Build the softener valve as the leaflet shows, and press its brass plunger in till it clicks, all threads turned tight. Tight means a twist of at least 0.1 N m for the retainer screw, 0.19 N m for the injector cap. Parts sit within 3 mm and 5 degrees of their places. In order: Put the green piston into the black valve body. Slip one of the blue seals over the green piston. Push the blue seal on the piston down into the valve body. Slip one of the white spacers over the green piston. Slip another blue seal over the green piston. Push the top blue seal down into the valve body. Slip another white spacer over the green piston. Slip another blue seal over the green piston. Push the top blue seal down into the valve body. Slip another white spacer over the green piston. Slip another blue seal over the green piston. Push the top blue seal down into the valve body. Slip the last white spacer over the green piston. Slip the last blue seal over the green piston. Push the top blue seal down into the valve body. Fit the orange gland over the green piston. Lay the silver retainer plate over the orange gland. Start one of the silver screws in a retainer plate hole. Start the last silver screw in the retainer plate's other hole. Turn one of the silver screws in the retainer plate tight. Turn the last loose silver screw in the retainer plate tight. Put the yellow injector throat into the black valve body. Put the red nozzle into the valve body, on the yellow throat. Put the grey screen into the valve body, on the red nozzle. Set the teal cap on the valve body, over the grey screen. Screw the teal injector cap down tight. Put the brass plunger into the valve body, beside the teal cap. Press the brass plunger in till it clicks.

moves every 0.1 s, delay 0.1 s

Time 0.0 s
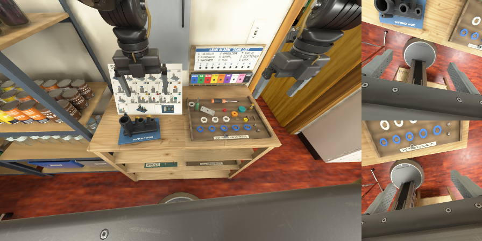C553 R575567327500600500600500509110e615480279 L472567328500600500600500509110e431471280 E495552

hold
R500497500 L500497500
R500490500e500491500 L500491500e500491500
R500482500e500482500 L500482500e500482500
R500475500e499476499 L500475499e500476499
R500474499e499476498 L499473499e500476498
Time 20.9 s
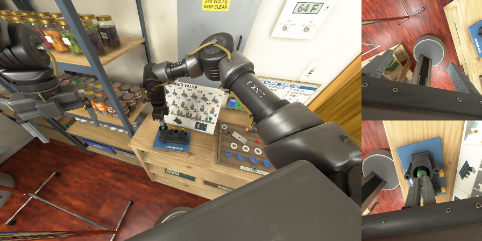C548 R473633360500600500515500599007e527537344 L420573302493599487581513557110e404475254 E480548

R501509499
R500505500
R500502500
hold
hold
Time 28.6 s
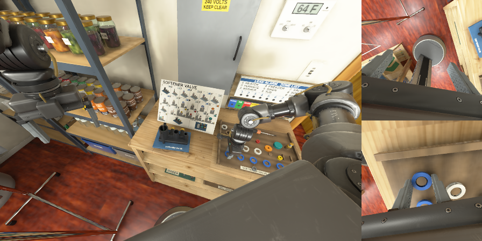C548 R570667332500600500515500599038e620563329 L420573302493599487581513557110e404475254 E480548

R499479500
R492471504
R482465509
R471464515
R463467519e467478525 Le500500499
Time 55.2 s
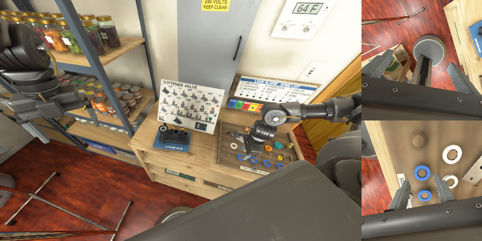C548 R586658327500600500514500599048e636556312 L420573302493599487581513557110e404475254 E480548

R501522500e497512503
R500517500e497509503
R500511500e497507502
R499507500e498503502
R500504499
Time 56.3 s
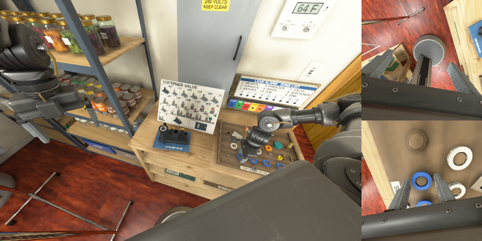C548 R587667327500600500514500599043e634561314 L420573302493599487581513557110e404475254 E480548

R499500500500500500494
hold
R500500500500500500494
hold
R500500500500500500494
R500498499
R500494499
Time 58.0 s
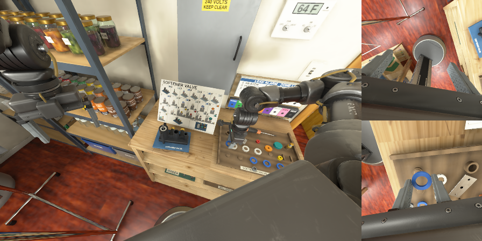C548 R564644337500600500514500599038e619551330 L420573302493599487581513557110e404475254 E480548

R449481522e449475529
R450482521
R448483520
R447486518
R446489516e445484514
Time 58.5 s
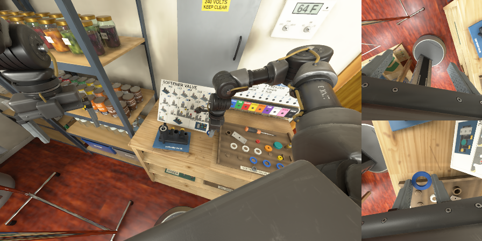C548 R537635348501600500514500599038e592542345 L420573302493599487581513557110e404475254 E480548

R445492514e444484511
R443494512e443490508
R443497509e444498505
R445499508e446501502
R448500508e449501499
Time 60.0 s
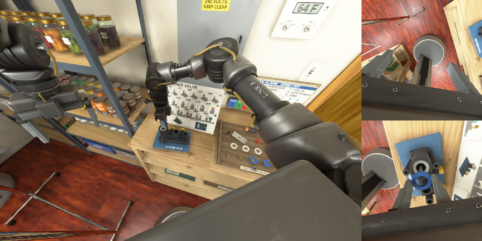C548 R475632360500600500514500599038e530540346 L420573302493599487581513557110e404475254 E480548

R497514500
R499515500
R500513500
R500509500
R500505500
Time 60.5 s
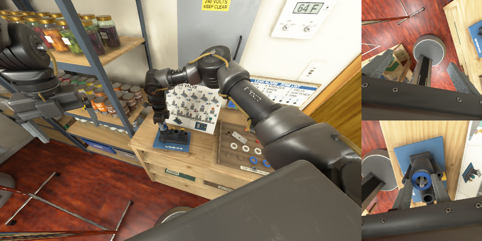C548 R473639360500600500514500599038e527545345 L420573302493599487581513557110e404475254 E480548

hold
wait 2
R501500500
hold
R501501500
R500502500
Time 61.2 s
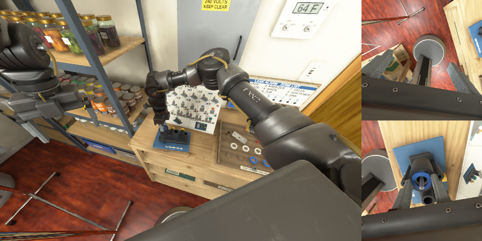C548 R473640360500600500514500599038e527546346 L420573302493599487581513557110e404475254 E480548

hold
R500501500
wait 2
R500501500500500500510
R500501500500500500507
hold
R500501500
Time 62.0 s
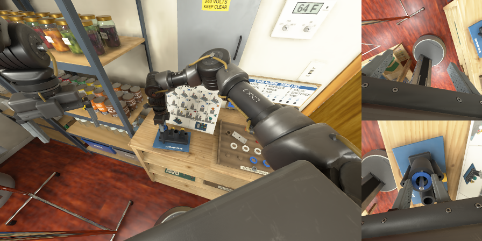C548 R473641360500600500514500599045e527546346 L420573302493599487581513557110e404475254 E480548

R500499500
R500497499
R500495499
R500495500
R500496500
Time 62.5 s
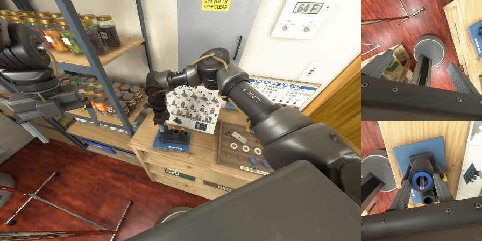C548 R473640360500600500514500599045e527546346 L420573302493599487581513557110e404475254 E480548

hold
R500499500
R500499500500500500494
hold
hold
R500500500500500500494
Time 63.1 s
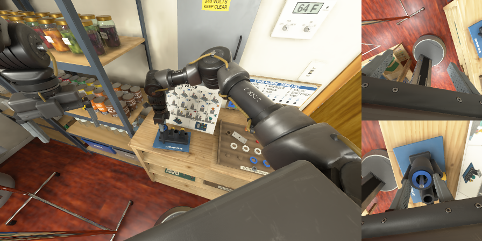C548 R473639360500600500514500599040e528545346 L420573302493599487581513557110e404475254 E480548

hold
R500500500500500500494
hold
R500500500500500500494
hold
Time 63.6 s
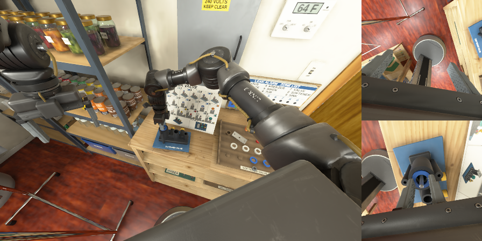C548 R473639360500600500514500599028e527545346 L420573302493599487581513557110e404475254 E480548

R500500499500500500494
hold
R500500500500500500497
hold
R500503500
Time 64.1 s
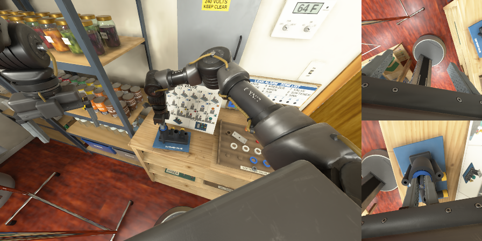C548 R473639360500600500514500599013e527545346 L420573302493599487581513557110e404475254 E480548

R500507500
R500510500
R501511500
R501515500e497507499
R501518500
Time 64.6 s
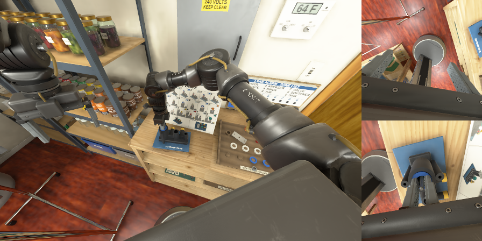C548 R473641361500600500514500599013e527547346 L420573302493599488581513557110e404475255 E480548

R501522500
R501525500
R501523500
R501520500
R501517500
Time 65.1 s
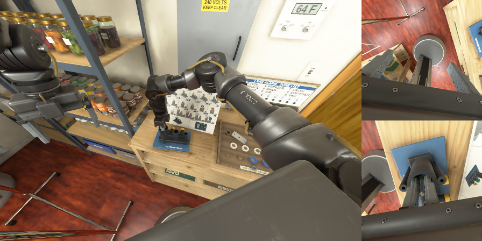C548 R473645361500600500514500599013e526549346 L420573302493599488581513557110e404475255 E480548

hold
hold
hold
R501510500
R501505500
R501496500
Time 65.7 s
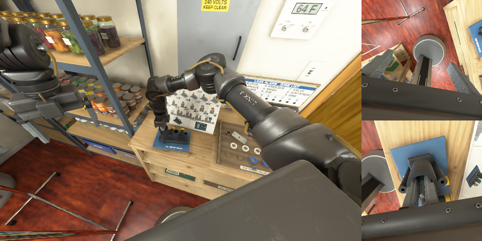C548 R473646361500600500514500599013e526550346 L420573302493599488581513557110e404475255 E480548

R501484500
R501467500
R505458499
R523467496e527473505
R541482494
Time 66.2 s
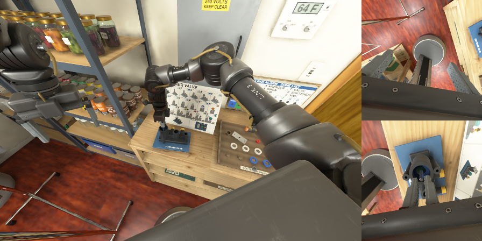C548 R475632360500600500514500599013e529542346 L420573302493599487581513557110e404475254 E480548

R553495494
R555500493499500500537
R555502493
R554502492e554498502
R554503491e551496498
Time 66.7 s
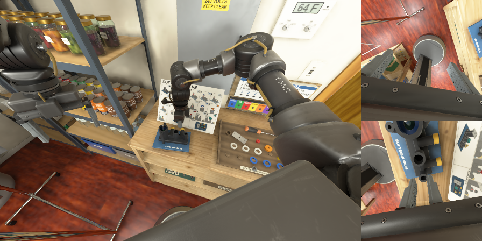C548 R502630356500600500514500599028e554537350 L420573302493599487581513557110e404475254 E480548

R554504491e552500496
R555507492e552503493
R554509493
R554512493
R552513494
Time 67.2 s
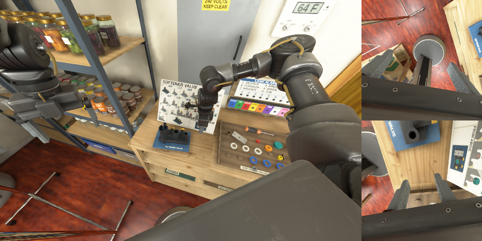C548 R530633353500600500514500599050e582537347 L420573302493599487581513557110e404475254 E480548

R552517493
R550520493
R551522493
R550521494e541512477
R549521493e537510476
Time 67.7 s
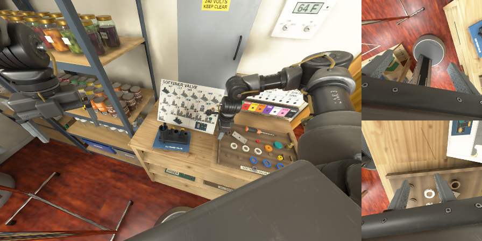C548 R557643349500600500514500599050e606545338 L420573302494599487581513557110e404475254 E480548

R544519494e535515475
R539517495e533518475
R534514496
R527511497
R520508498
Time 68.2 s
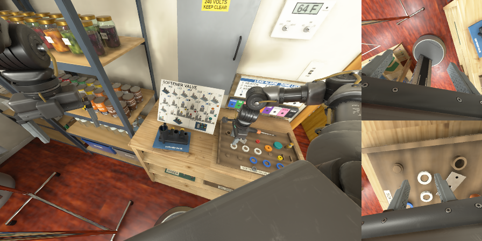C548 R577652347500600500514500599050e624552326 L420573302493599487581513557110e404475254 E480548

R513506498
R508504498
hold
R501500500
hold
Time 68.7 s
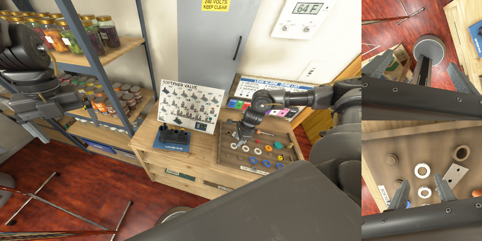C548 R583655346500600500514500599050e628554322 L420573302493599487581513557110e404475254 E480548

hold
R500503500
R500508500
R501516500
R501521501
R500521500
R500519500
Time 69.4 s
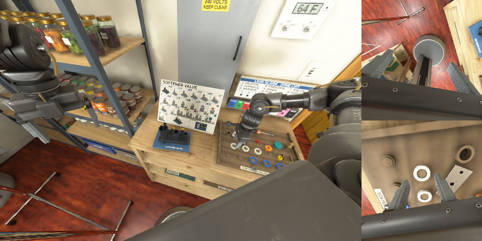C548 R583660346500600500514500599050e627556323 L420573302493599487581513557110e404475254 E480548

R500515500
R500512500
R499508500
R499505500e502506498
R500502500
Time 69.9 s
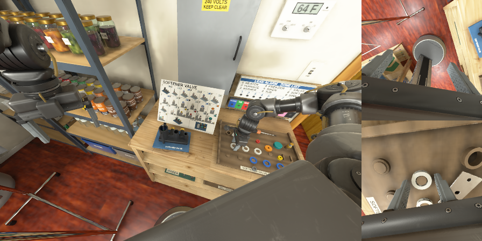C548 R583668346500600500514500599050e625560325 L420573302493599487581513557110e404475254 E480548

hold
hold
hold
R499500500500500500494
hold
R500500500500500500494
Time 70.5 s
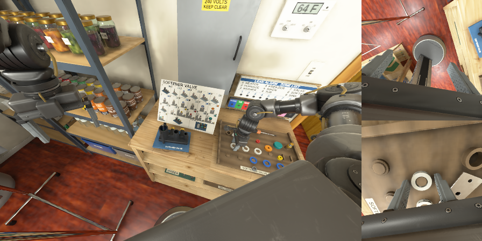C548 R583668346500600500514500599046e625561324 L420573302493599487581513557110e404475254 E480548

R500499500500500500494
R500499500500500500494
hold
hold
R500500499500500500494
R500498499
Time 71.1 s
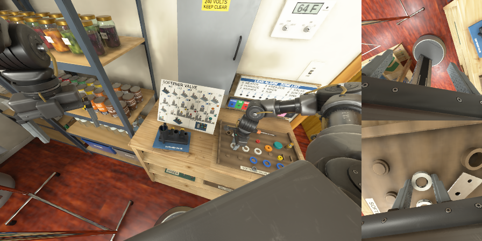C548 R583668347500600500514500599038e625561324 L420573302493599487581513557110e404475254 E480548

R500495500
R500487500
R499479500
R492470501
R482464502
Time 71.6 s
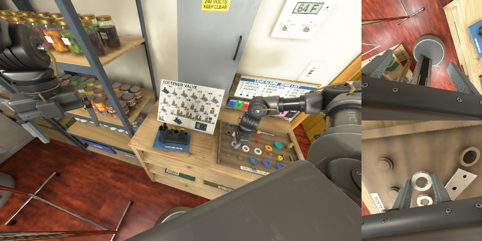C548 R582662346500600500514500599038e627559323 L420573302493599487581513557110e404475254 E480548

R470463504
R459466505e476484524
R452472506e467484529
R450476506e461484530
R449478506
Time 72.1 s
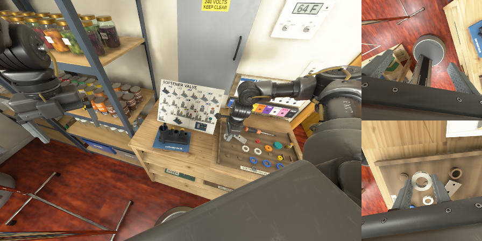C548 R564645349500600500514500599038e618551331 L420573302493599487581513557110e404475254 E480548

R448479506e454482527
R448480506e451478524
R447481506e450479521
R446483506
R445487507
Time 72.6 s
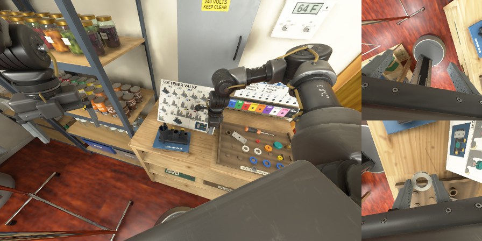C548 R537635352501600500514500599038e594542344 L420573302493599487581513557110e404475254 E480548

R445490508e446486512
R445493507e443484508
R445495507e444489505
R446498507
R448499507
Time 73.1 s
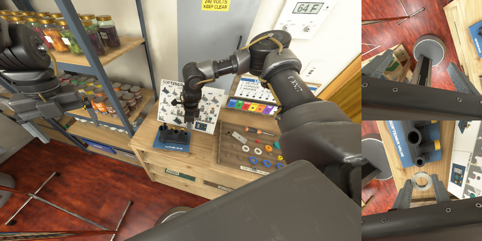C548 R508630355501600499514500599038e566536350 L420573302493599487581513557110e404475254 E480548

R453501506
R458501506
R464500506
R469499504
R475500503
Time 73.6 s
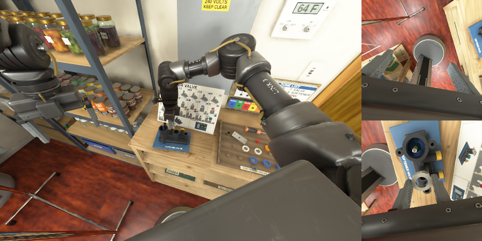C548 R486630359501600499514501599038e542538349 L420573302493599487581513557110e404475254 E480548

R479501503
R483501502
R486503502
R488506502
R490509502
